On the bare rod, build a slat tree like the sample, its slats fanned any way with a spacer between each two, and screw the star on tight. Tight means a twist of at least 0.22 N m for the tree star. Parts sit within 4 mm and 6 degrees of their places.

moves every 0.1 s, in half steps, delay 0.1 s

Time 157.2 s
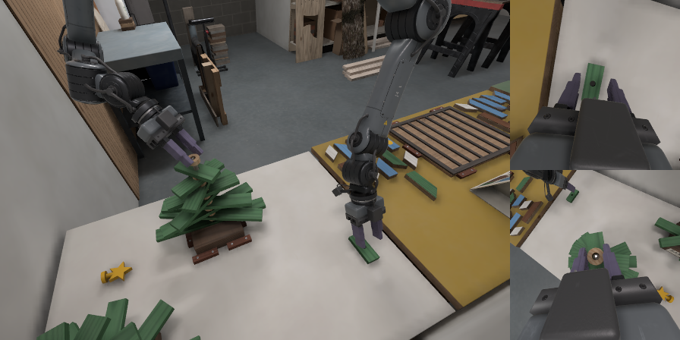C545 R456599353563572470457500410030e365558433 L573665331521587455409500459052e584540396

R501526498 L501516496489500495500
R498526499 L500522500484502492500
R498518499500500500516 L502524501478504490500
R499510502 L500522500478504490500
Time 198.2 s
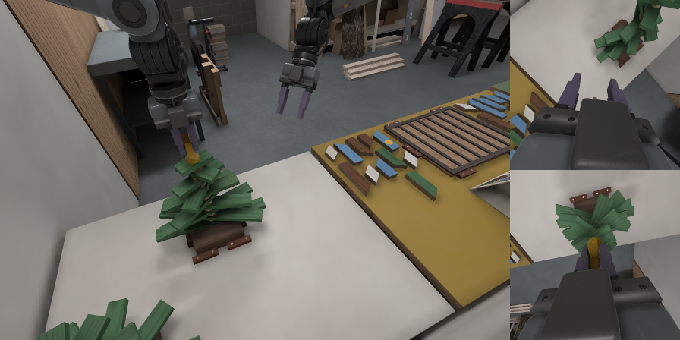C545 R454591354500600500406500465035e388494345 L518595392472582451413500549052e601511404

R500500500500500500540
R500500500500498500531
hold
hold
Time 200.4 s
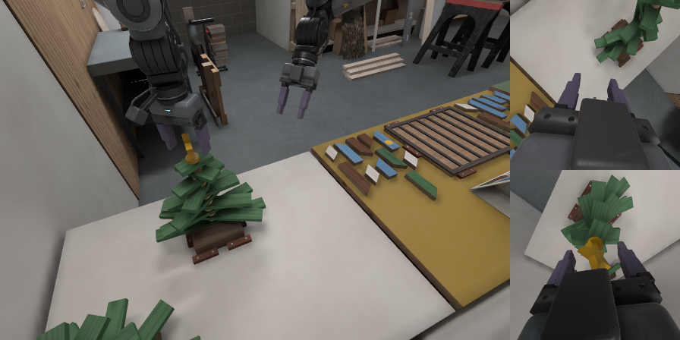C545 R454591354500600500600500491080e398475343 L518595393472582451413499549052e600511404

R500500500500398500500e494506500
R500500500500398500500
R501498498500396500500e500498500
R500498500500396500500e498500499
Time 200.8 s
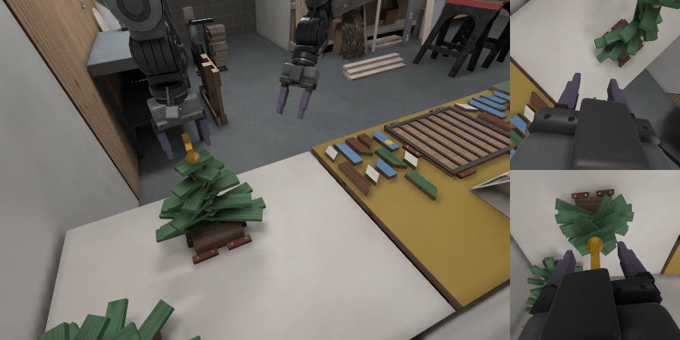C545 R454591354500600500577500564080e398475343 L518595392472582451413500549052e601511404

R499500502500398500500e492508500
R500500500500398500500
R500500500500398500500e500500500
R501500498500398500500
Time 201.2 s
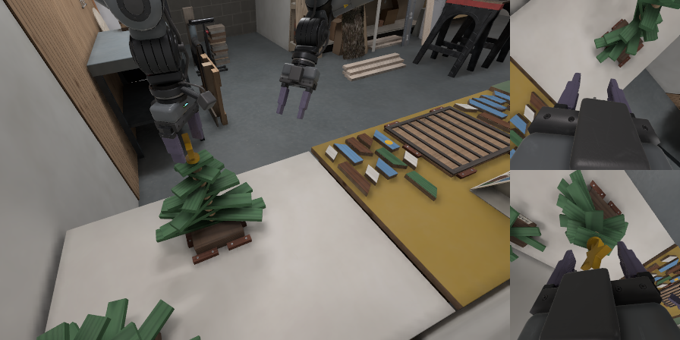C545 R454591354500600500509500600080e398475343 L518595392472582451413500549052e601511404

R500502500500398500500e498506499
R500500500500396500500
R500500500500398500460e500496500
R500500500500396500460e500496500
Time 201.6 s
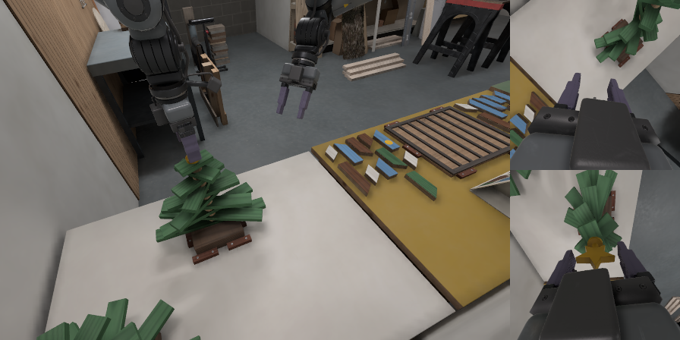C545 R454591354500600500436500577080e398474343 L518596392472582451413500549052e601511404

R499500502500398500460e494506500
R500500500500398500500
R500500500500404500460
R501498498500440500460
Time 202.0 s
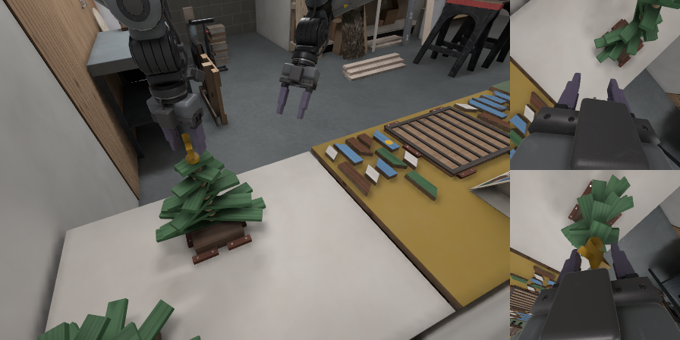C545 R454591354500600500401500511043e399473343 L518595392472582451413500549052e601511404

R500500500500480500460
R500500500500498500471
hold
hold
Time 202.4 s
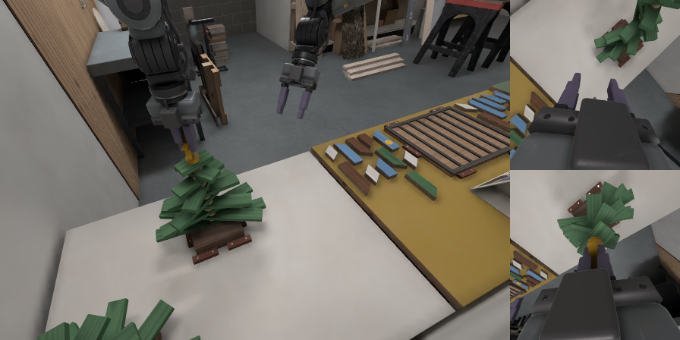C545 R454591354500600500400500502013e400472343 L518595392472582451413500549052e601511404

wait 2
R500500500500544500500
R500500500500588500500
R500500500500602500500
R500500500500602500500
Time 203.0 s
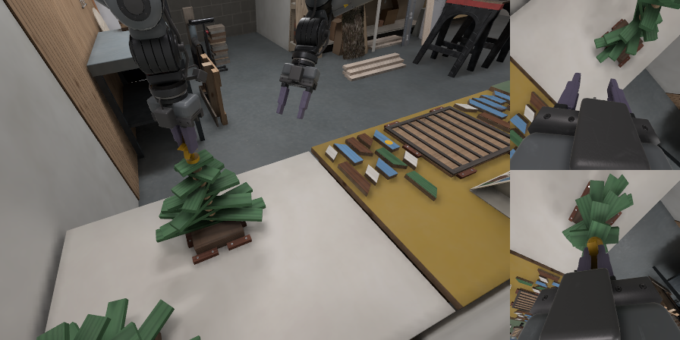C545 R454591354500600500414500551013e397476343 L518595392472582451413500549052e601511404

R500500500501602498500
R500500500501604498500
R500500500500604500500
R500500500501602498500
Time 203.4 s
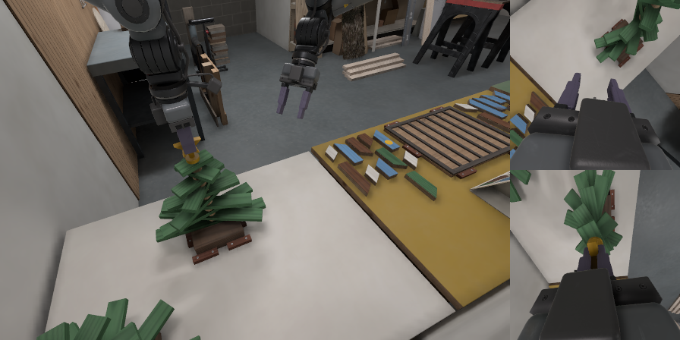C545 R454591354500600500476500597013e393483343 L518595392472582451413500549052e601511404

R500500500501602498500
R500500500500604500500
R500500500500604500500
R500500500500602500500
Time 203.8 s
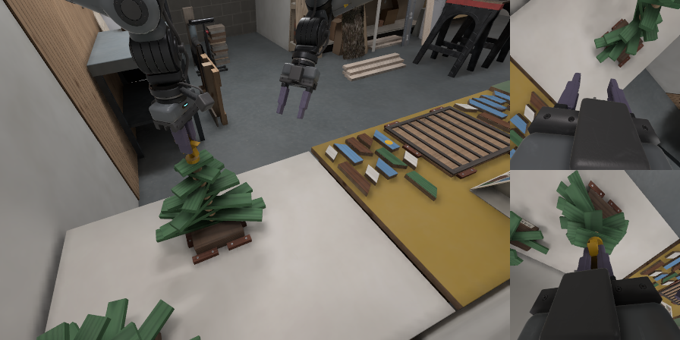C545 R454591354500600500552500585013e389490344 L518595392472582451413500549052e601511404

R500500500500602500500e495514503
R500502500500604500500e498494499
R500502500500604500500
R500502500500602500500e500502500
